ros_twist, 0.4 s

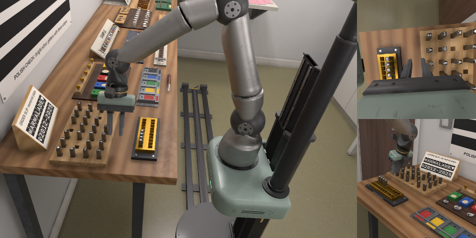R 478 52 69, -1 35 -94, 100 1 -1, 23. Base. Camera 351 773 687, -8 -79 -60, -99 1 11

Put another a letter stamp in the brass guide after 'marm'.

twist: {linear: {x: 0.087, y: 0.065, z: 0.004}, angular: {x: -0.76, y: -0.02, z: 0.00}}
gripper: {position: 0.023}
cmd_vel: {linear: {x: 0.000, y: 0.000}, angular: {z: 0.000}}
